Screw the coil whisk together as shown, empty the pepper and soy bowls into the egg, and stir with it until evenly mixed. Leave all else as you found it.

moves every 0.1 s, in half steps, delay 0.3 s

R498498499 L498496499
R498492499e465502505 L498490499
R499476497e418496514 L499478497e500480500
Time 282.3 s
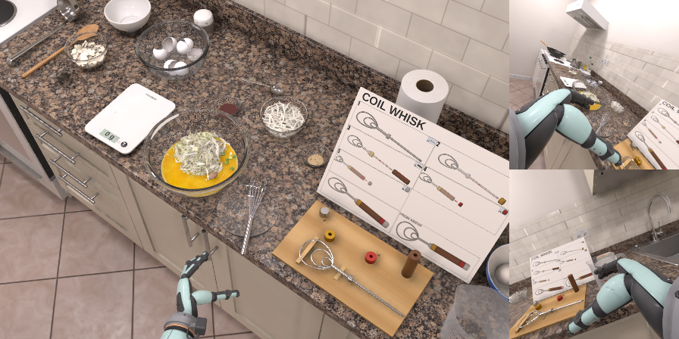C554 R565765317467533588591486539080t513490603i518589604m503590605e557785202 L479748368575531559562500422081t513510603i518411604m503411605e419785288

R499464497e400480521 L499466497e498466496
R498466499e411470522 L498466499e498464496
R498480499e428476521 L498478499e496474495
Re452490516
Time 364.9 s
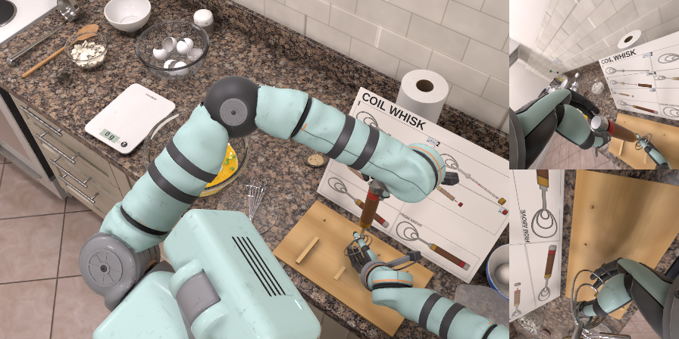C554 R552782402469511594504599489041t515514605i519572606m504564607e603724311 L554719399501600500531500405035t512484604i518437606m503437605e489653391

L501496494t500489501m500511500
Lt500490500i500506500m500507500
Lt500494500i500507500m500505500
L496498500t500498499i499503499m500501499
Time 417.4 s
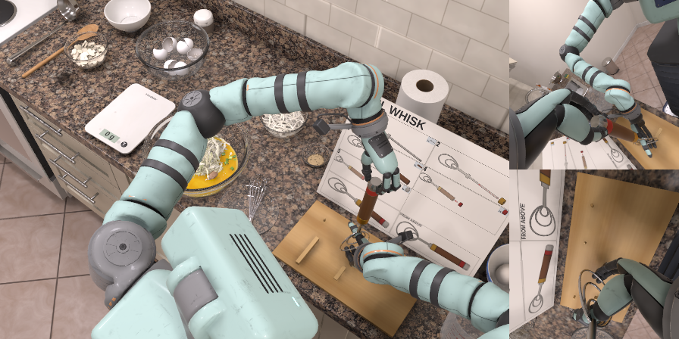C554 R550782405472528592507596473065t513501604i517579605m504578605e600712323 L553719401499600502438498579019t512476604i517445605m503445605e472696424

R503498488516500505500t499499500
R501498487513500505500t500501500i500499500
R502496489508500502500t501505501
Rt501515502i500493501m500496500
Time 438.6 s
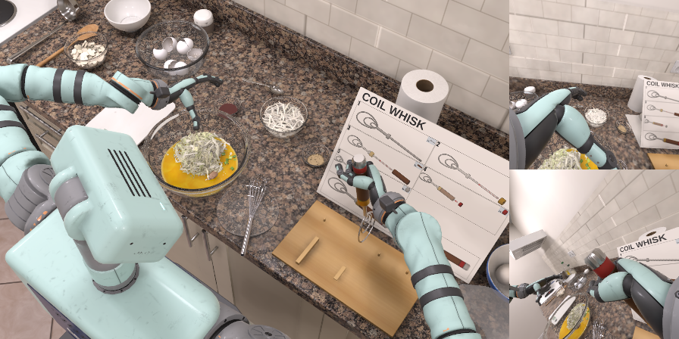C554 R536727413408517534535500594000t517550594i519532559m505531555e571719303 L472734464574562475468500405081t513531589i518390590m503390591e359697446

R520498482 B501514500
R519498483 B500513500
R520496482 B500513500
R517496480 B500512500
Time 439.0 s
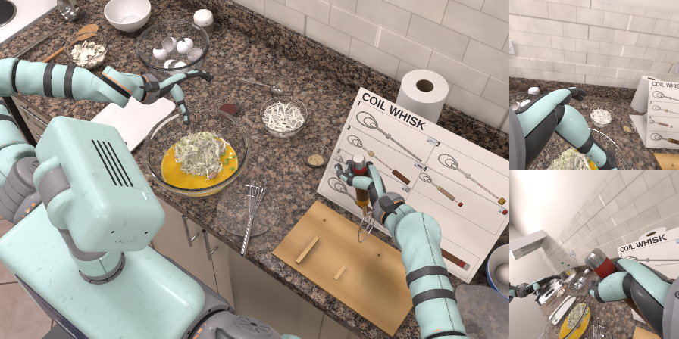C554 R536727413408517534535500594000t517550594i519532559m505531555e565720303 L466734468574562475468500405081t513531589i518390590m503390591e353697451

R515496483 B500511500
R515496486 B500511500
R515496486 B500510500
R513496486 B500509499
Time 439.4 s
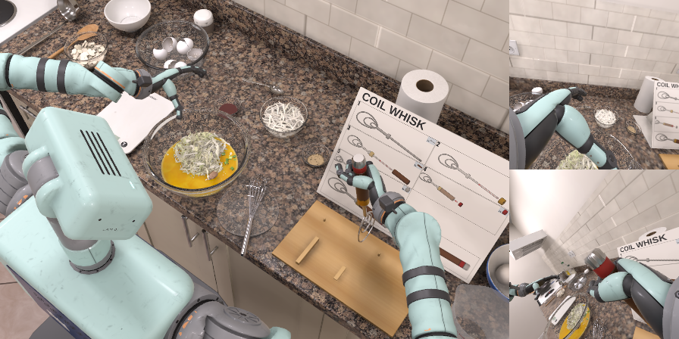C554 R536727413408517534535500594000t517550594i519532559m505531555e559721303 L462734472574562475468500405081t513531589i518390590m503390591e349697454

R512498488 B500509499
R512496488 B500508500
R509496489 B500507500
R508498491 B501506500
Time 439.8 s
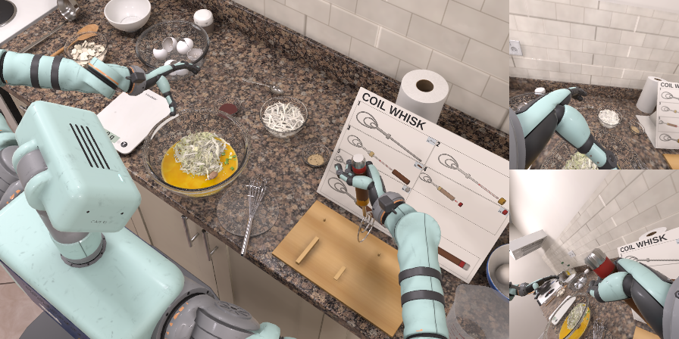C554 R536727413408517534535500594000t517550594i519532559m505531555e555722304 L459735475574562475468500405081t513531589i518390590m503390591e346697457

R507498492 B501505500
R507496492 B500504500
R504496493 B500504500
R501496494 L498496496
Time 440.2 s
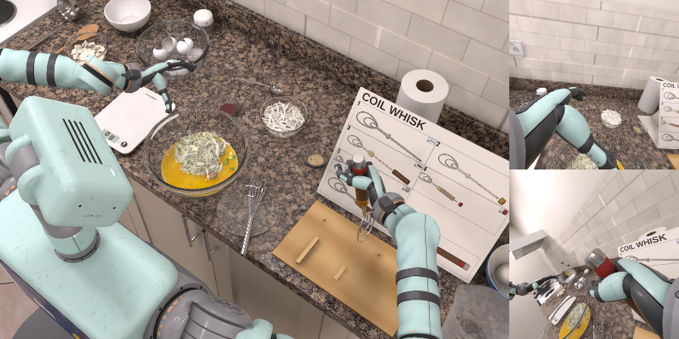C554 R536727413408517534535500594000t517550594i519532559m505531555e552723305 L456734477574562475468500405081t513531589i518390590m503390591e343697459

R500496496 B500502500
hold
hold
hold
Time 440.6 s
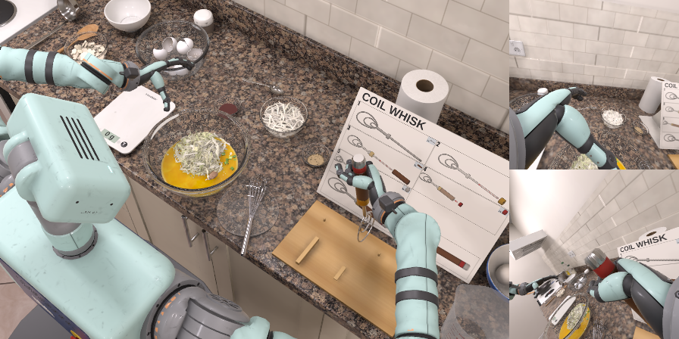C554 R536727413408517534535500594000t517550594i519532559m505531555e551724305 L455734478574562475468500405081t513531589i518390590m503390591e342697460

L506498497t500499500
L540500495501494503500t500494505i500506505m500506505
L577504494501490505500t500489508i500512509m500511509
L592518493501490505500t500489508i500512509m500511509
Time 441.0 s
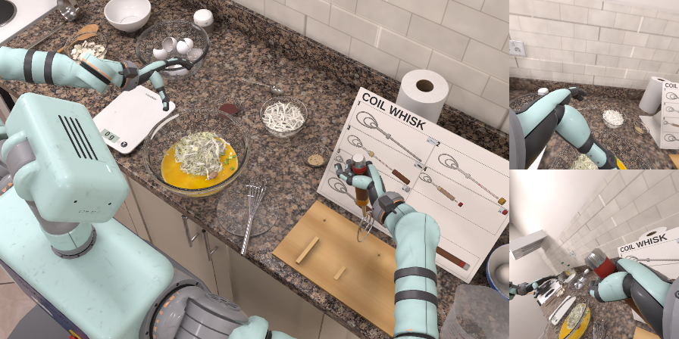C554 R536727413408517534535500594000t517550594i519532559m505531555e550724306 L455734478574562475468500405081t513531589i518390590m503390591e342697460

L590534492501488505500t500492506i500512508m500512508
L586544492502488504500t500495503i500505503m500505503
L584546491502490504500t500497502i500505503m500505503e601560517
L582548490502490504500t500496502e602550508
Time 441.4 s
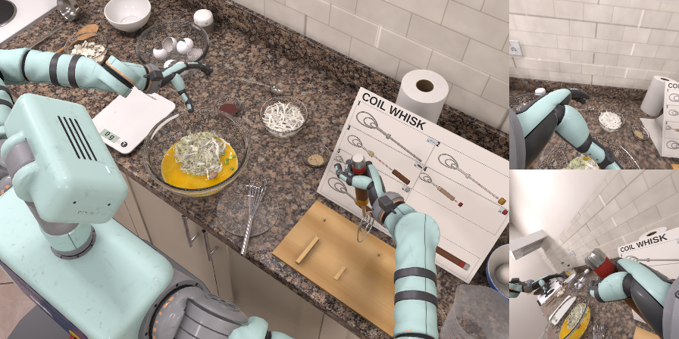C554 R536727413408517534535500594000t517550594i519532559m505531555e550724306 L469737478573565479473499404081t513523596i518399597m503398598e356708469

L582550490501488505500t500500501m500502501
L581550492500488504500t500497500i500507502m500505501
L583550493501488503500t500502499i500501500m500501500
L583548493502488504500t500498501i500499500
